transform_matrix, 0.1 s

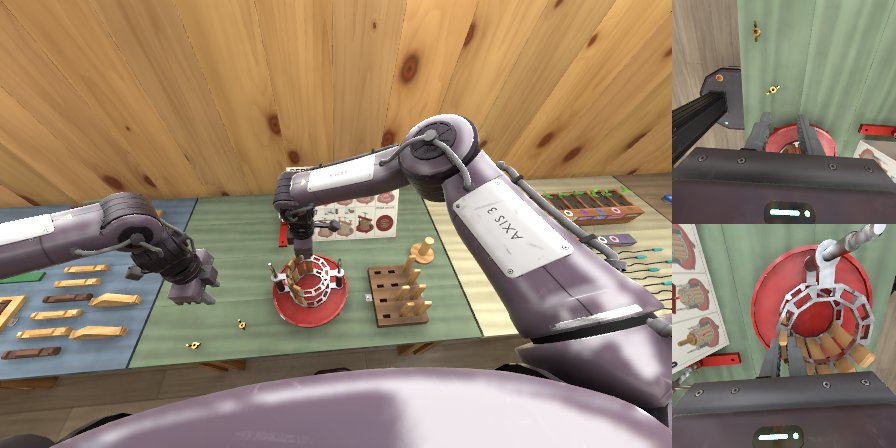R 500 47 164, 0 0 -100, -100 2 0, 9. L 378 285 220, 1 0 -100, 100 -3 1, 34. Base. Camera 132 -5 775, 61 -7 -79, -10 -99 0
right matrix: -0.019 -1.000 0.001 0.500 -1.000 0.019 0.002 0.047 -0.002 -0.001 -1.000 0.164; gripper: 0.009
left matrix: 0.031 1.000 0.005 0.378 1.000 -0.031 -0.004 0.285 -0.004 0.005 -1.000 0.220; gripper: 0.034
base: 0.000 0.000 0.000

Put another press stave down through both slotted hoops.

right matrix: -0.020 -1.000 0.002 0.501 -1.000 0.020 0.002 0.047 -0.002 -0.002 -1.000 0.157; gripper: 0.000
left matrix: 0.031 1.000 0.005 0.377 1.000 -0.031 -0.005 0.285 -0.005 0.006 -1.000 0.221
